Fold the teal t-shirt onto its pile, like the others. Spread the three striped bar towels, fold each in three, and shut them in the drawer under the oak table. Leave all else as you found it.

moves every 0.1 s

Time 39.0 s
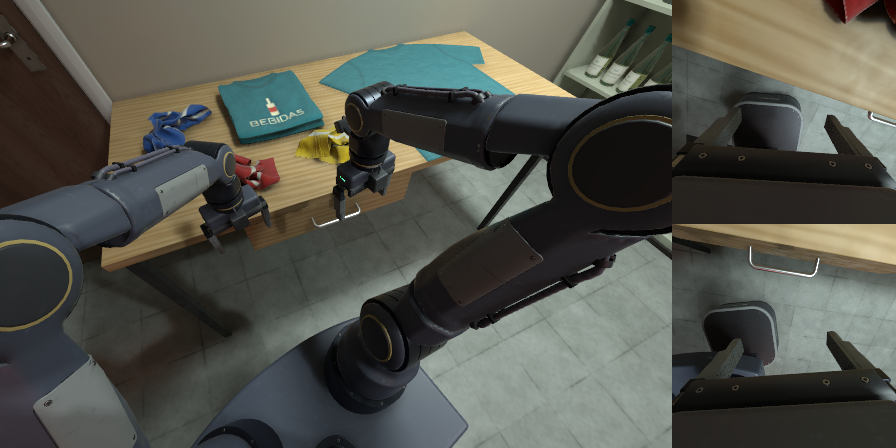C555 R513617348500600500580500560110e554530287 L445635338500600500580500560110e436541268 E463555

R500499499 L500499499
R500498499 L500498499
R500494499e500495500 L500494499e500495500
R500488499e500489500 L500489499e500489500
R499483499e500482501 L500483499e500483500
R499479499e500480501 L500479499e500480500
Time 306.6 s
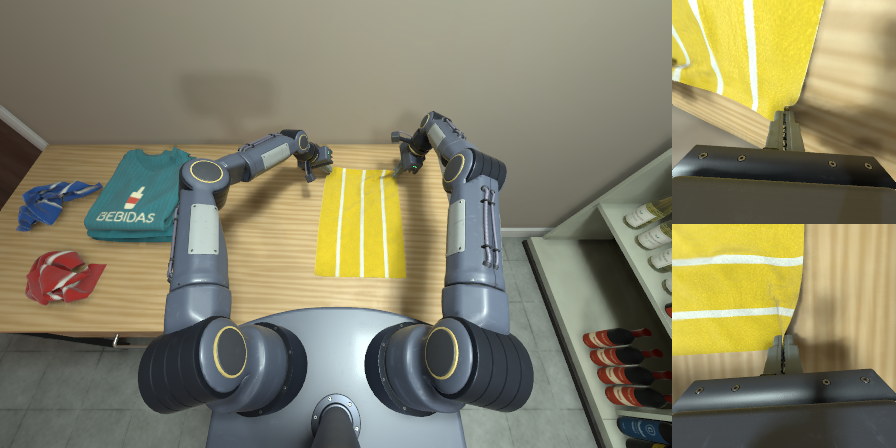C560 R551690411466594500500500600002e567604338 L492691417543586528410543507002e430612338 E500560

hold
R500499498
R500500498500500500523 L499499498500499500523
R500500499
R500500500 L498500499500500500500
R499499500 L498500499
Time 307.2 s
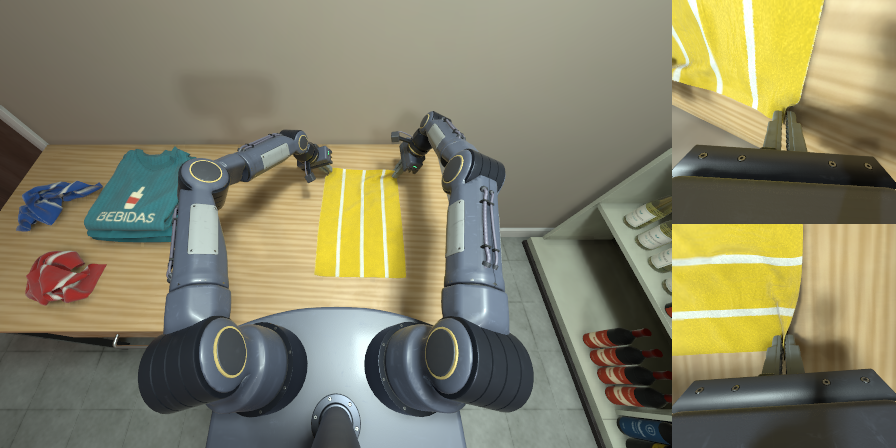C560 R551690411466594500500500600011e567605338 L492691417543586528410543507013e429611338 E500560

R499499501
R499499501 L498498499
R500499501 L498499499
R500499501 L497499499
R500498503501501500500 L497498498
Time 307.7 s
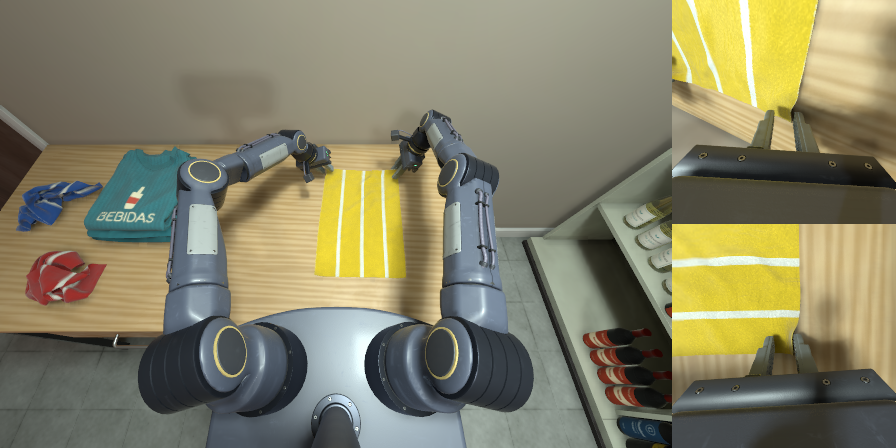C560 R551691412466594500500500600025e566608338 L491691417543586528410543507025e429612338 E500560

R500497506503501500500 L495497498
R500496510505501500500 L493496497
R499496510506501500500 L492496497
R499496510506501500500 L492495498
R500495510506501500500 L492495498
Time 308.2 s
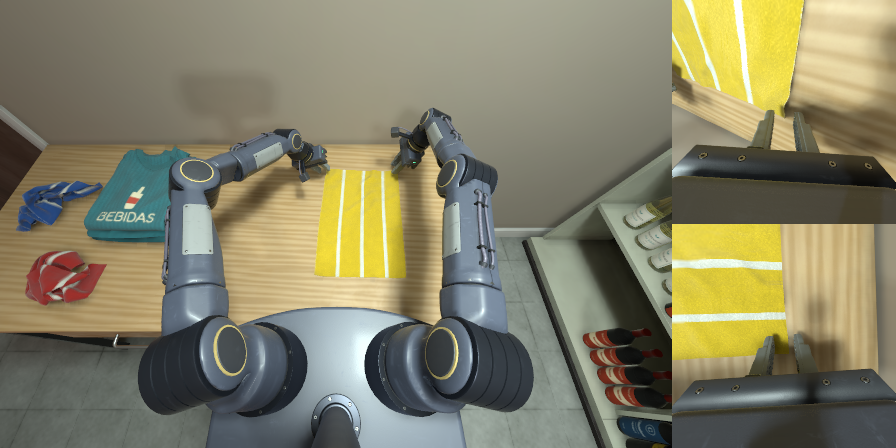C560 R551689418466594509502492600025e565608339 L488689417543586528410543507025e426610337 E500560

R500493507505501500503 L493492497499499500503
R502486501503500499500 L493486496498497501500
R503475496501500498506 L492476495496495502506
R504466492500500498500 L490467493495492502500
R505462489500500497504 L488463491493490502504
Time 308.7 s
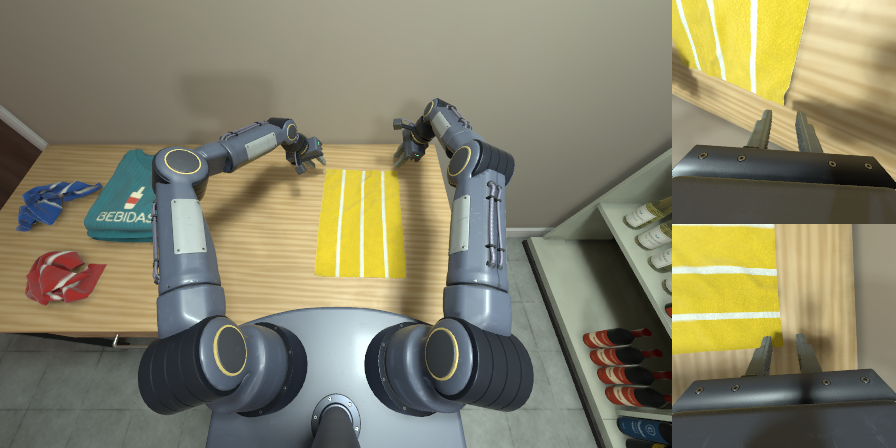C560 R552678418468594512502488599035e567598337 L483679415538588527409541496035e423602336 E500560

R505461486500500497500 L485462488492488503500e494470494
R504465484499500496500 L484466486492487503500
R505470483499500496500 L482471486493484502500
R504472481498500496500 L482472484494482502500
R504474479498500496500 L482474482494482502500
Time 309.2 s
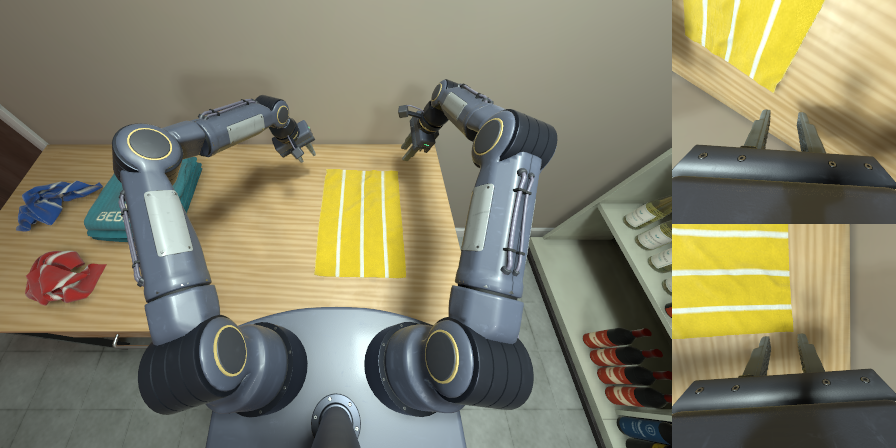C560 R555662410474596510501490599035e569577332 L475663408528593525412535467035e419584331 E500560

R504475478498500496500 L483474481494482502500
R504475477498500496500 L482476479494482502500
R504477475498500496500 L482476477494482501500
R504477473498500496500e496472483 L481477475494482501500
R503478472498500496500 L481477474493482502500
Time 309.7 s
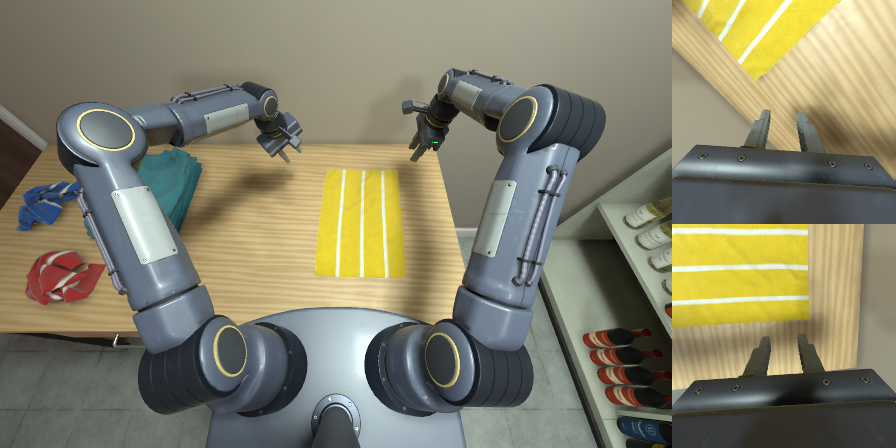C560 R557650398482598508501492600035e569561323 L465650397518596522428528437035e416568322 E500560

R503479471498500496500 L482479472493482502500
R504481470498500496500 L482481471494482502500
R503481468498500496500 L481482469494482502500
R503482465498500496500 L480482467494482502500
R502485464498500496500 L481484466494483501500
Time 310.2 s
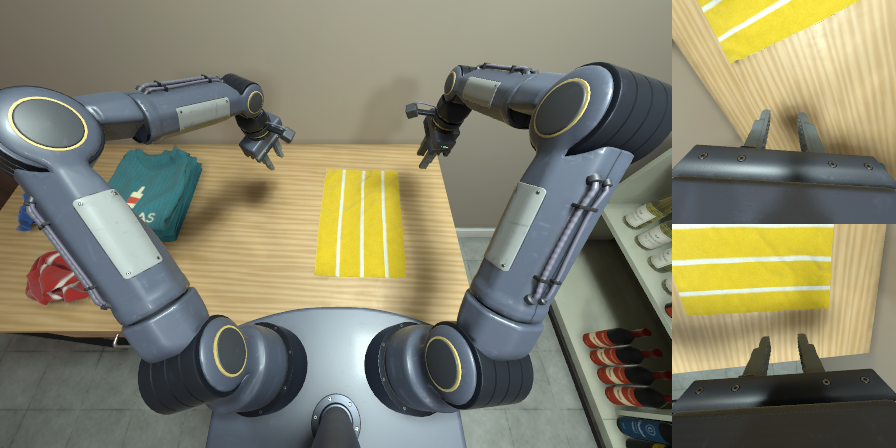C560 R558641382489599505501495600035e568547311 L456641382508598516452518414035e414554311 E500560

R502487464498500496500 L481486465494483501500
R502488462498500496500 L481488463493482502500
R502489459498500496500 L480489460493481502500
R502491458498500496500 L480491459493482502500
R501493459498499496500 L480493459494483501500
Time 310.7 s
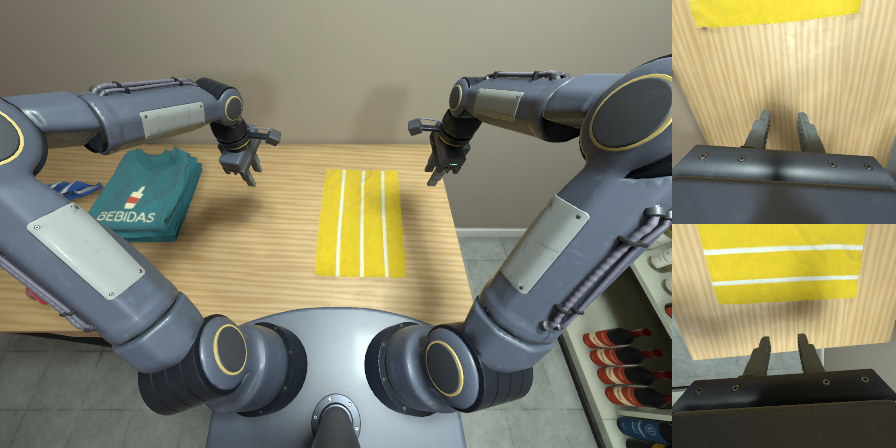C560 R559636362496600502501498600035e569536296 L446636362502600506481507402035e412544297 E500560

R501495461498500496500 L481495462494484501500
R500497465499500497500 L484496467495487501500
R500498473499500498500 L489498474496490501500
R500499483 L493499483498494501500
R500499492 L497500493499497501500
